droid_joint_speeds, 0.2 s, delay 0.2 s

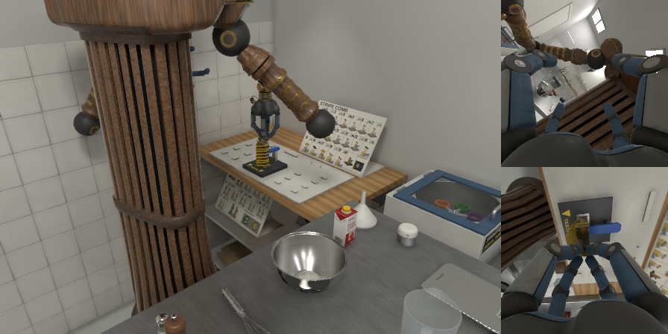R joints 65 46 -104 131 47 -109 135, 451 -164 1056, 0 0 -100, 33 -94 1, 14, tips 0 -17 179, 17 0 179, 0 16 179, -17 -1 179. L joints -48 -36 51 141 136 -82 130, 258 93 1385, -25 -92 30, 38 19 90, 138, tips 0 79 179, 78 0 179, 0 -79 179, -78 0 179. Torso joints 571. Base. Camera -1031 -998 1714, 76 48 -44, 52 -85 -2

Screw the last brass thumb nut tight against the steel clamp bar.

[-0.20, 0.48, -0.16, -0.02, 0.29, 0.42, -1.64, 0.93, 0.000, 0.000, 0.000, 0.000, 0.000, 0.000, 0.000, 0.000, 0.000, 0.000, 0.000, 0.000, 0.00, 0.00, 0.00, 0.00, 0.00, 0.00, 0.00, 0.29, 0.000, 0.000, 0.000, 0.000, 0.000, 0.000, 0.000, 0.000, 0.000, 0.000, 0.000, 0.000, 0.001, 0.000, 0.000, 0.00]
